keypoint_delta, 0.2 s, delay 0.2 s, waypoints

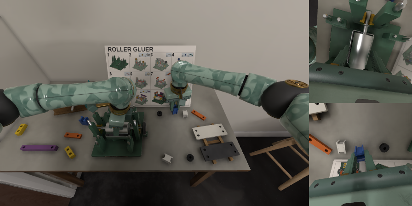R 98 485 396, 0 100 1, -97 0 -24, 22. L -152 462 280, -25 97 0, 0 0 100, 58. Base. Head 0 49. Camera 535, 0 75 66, 100 0 0

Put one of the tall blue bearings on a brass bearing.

R455435469478501492520501505 L472425509500500500499500500 B499500500 E497500
